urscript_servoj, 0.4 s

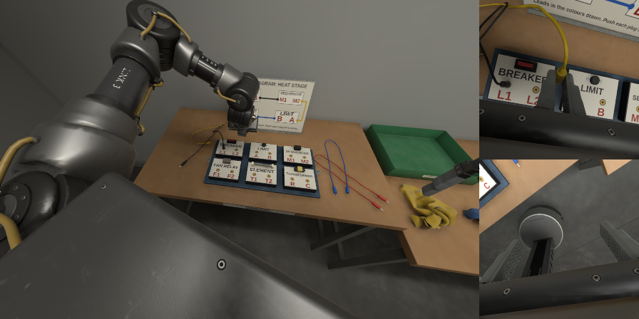R joints -40 139 56 122 -73 31 165, 436 -304 340, 0 0 -100, 0 -100 0, 110. L joints 107 27 -126 110 -65 -29 11, 600 268 155, 53 19 -83, 34 -94 0, 11. Torso joints 804. Base. Head 28 53. Camera 116 34 642, 54 29 -79, 47 -88 0
servoj([-0.7065, 2.4219, 0.9846, 2.1299, -1.2700, 0.5427, 2.8742]) # right
rq_move(0) # right
servoj([1.8603, 0.4682, -2.1936, 1.9185, -1.1334, -0.5006, 0.1910]) # left
rq_move(229) # left
set_torso([0.804])
set_base([0.000, 0.000, 0.0000])
set_head([0.4893, 0.9180])

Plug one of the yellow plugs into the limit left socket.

servoj([-0.7049, 2.4236, 0.9856, 2.1291, -1.2708, 0.5452, 2.8749]) # right
servoj([1.6936, 0.6332, -2.1723, 2.0566, -0.6282, -0.9081, -0.5703]) # left
rq_move(255) # left
set_torso([0.803])
set_base([0.000, 0.000, -0.0001])
set_head([0.4870, 0.9180])
